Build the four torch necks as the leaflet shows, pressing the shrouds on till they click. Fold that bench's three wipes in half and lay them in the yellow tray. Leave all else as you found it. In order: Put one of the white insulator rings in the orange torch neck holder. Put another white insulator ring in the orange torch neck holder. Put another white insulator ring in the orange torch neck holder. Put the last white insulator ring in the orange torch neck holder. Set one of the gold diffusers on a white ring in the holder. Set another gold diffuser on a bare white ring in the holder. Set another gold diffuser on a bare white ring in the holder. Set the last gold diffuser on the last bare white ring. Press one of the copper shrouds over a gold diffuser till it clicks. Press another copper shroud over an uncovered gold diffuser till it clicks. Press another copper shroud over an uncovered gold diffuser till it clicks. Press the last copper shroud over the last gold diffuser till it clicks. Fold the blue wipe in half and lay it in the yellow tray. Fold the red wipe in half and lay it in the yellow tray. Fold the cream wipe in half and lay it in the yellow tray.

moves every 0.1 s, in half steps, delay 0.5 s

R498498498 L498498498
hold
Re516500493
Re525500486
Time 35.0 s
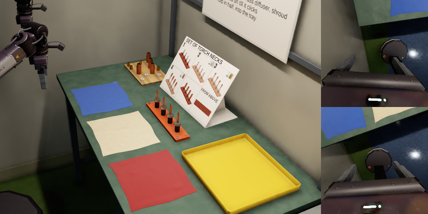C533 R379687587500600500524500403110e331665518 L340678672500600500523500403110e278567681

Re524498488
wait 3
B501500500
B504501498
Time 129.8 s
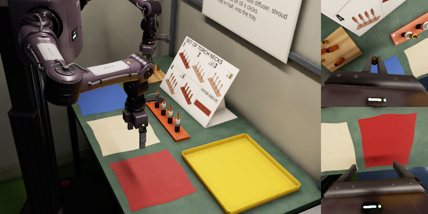C533 R480704517500600500542500409110e434619463 L488703657500600500482500402016e438612709

L527502418e563490430
L529500418e560490426
L529500420e550500426
L523502427e543504431
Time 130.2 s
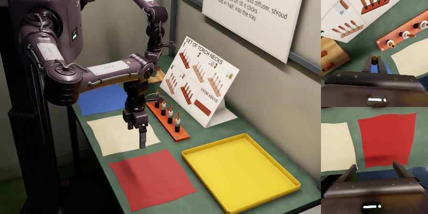C533 R480703517500600500542500409110e434618463 L495704638500600500482500402016e455612698

L521502439
L514500458
L507498475
L502498490
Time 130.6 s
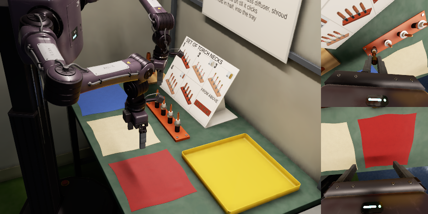C533 R480704517500600500542500409110e434618463 L502704617500600500482500402016e471610679

hold
hold
hold
hold
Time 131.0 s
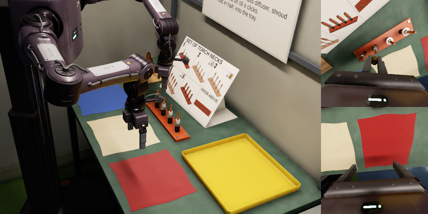C533 R480704517500600500542500409110e434618463 L506705607500600500482500402016e476610670

hold
hold
L497500506
hold
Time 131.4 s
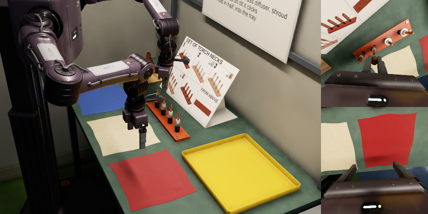C533 R480704517500600500542500409110e434618463 L506705606500600500482500402016e476611669

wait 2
L500506502
L500514502
L500518502
L498518502
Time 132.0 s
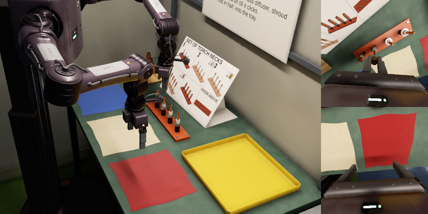C533 R480704517500600500542500409110e434618463 L506705607500600500482500402016e476611669

L498516502
L498510502
L498504502
hold
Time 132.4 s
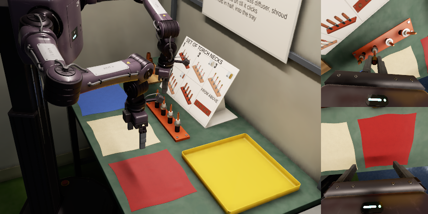C533 R480704517500600500542500409110e434618463 L506707607500600500482500402016e476612669

hold
hold
L498502502
L498508502
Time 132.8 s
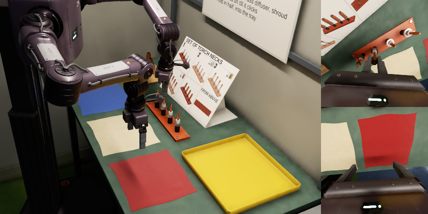C533 R480704517500600500542500409110e434618463 L506711607500600500482500402016e476614668

L498510502
L498508502
L498508502
L498510502
L498510502
L498508502
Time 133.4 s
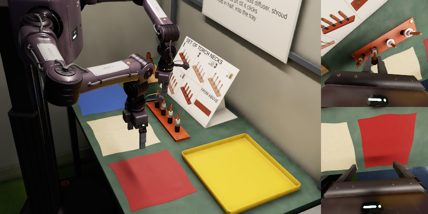C533 R480704517500600500542500409110e434618463 L506712607500600500482500402016e476614668

L498508502
L498510502
L498510502
L498508502
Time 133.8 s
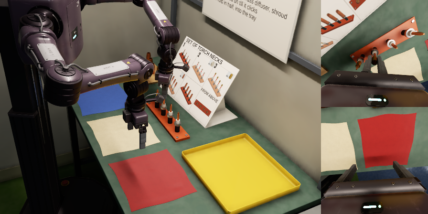C533 R480704517500600500542500409110e434618463 L506714607500600500482500402016e476616668

L498508502
L498510502
L500510502
L500508502
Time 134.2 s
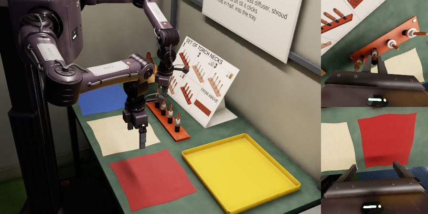C533 R480704517500600500542500409110e434618463 L506716607500600500482500402016e476617667

L498508502
L497508504
hold
L498502502
